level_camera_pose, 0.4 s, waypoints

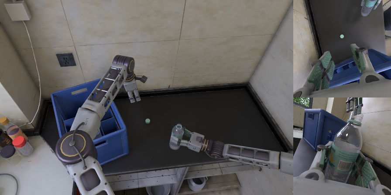R 172 953 579, -92 -1 40, 40 1 92, 55. L -55 760 700, 15 97 17, 23 13 -97, 56. Camera 1088, 1 75 67, 100 -1 0
R543738395408499540540501592055 L486690425515597517523513403056

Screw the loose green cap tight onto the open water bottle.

R543739395408499540540501592052 L499702433514596526562512422057
